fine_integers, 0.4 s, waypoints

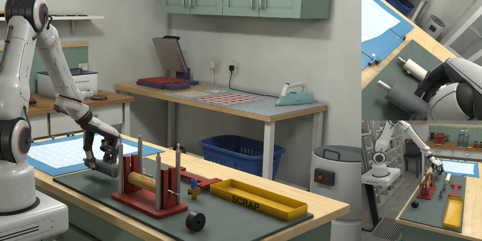R 568 297 74, 0 1 -100, 100 -1 0, 33, tips 21 39 176, 34 93 178, 9 94 178, -14 60 79, -31 60 72. Base. Camera -561 -1324 660, 67 71 -21, 73 -68 1
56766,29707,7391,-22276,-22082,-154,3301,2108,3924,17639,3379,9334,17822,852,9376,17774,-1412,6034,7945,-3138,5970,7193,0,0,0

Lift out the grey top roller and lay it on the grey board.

56805,29419,4261,-22327,-22065,-237,1839,2542,8038,16124,3120,7134,17165,765,7347,16939,-1431,6064,7928,-3086,5969,7177,28,-21,-1
